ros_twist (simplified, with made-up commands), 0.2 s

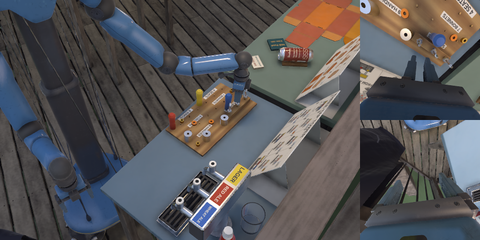R 478 -165 150, 0 0 -100, 0 100 0, 94. L 397 668 149, 0 -1 -100, -62 79 -1, 22. Base. Camera 1244 -154 1341, -56 33 -76, 54 84 -4

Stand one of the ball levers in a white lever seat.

right_twist: {linear: {x: 0.000, y: 0.000, z: 0.000}, angular: {x: 0.00, y: 0.00, z: 0.00}}
right_gripper: {position: 0.094}
left_twist: {linear: {x: -0.107, y: 0.128, z: -0.041}, angular: {x: 0.02, y: -0.01, z: 0.00}}
left_gripper: {position: 0.022}
cmd_vel: {linear: {x: 0.000, y: 0.000}, angular: {z: 0.00}}
